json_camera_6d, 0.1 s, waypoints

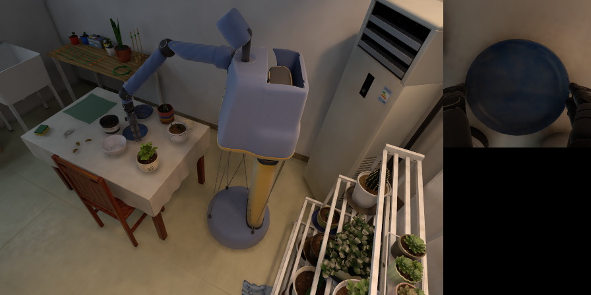R -680 -129 2025, -2 70 72, 41 66 -63, 152, tips 0 -104 169, 15 104 170, -15 104 170. Base. Camera 2140, 2 -69 -72
{"arm": {"position": [-0.680, -0.129, 2.025], "rotation": [0.913, -0.278, 0.300, 0.408, 0.663, -0.628], "gripper": 0.152, "thumb": [0.000, -0.104, 0.169], "index": [0.015, 0.104, 0.170], "middle": [-0.015, 0.104, 0.170]}, "base": [0.000, 0.000, 0.000]}

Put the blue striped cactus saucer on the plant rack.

{"arm": {"position": [-0.679, -0.161, 1.991], "rotation": [0.913, -0.278, 0.300, 0.408, 0.662, -0.629], "gripper": 0.152, "thumb": [0.000, -0.087, 0.176], "index": [0.015, 0.091, 0.176], "middle": [-0.015, 0.092, 0.175]}, "base": [0.000, -0.001, 0.001]}
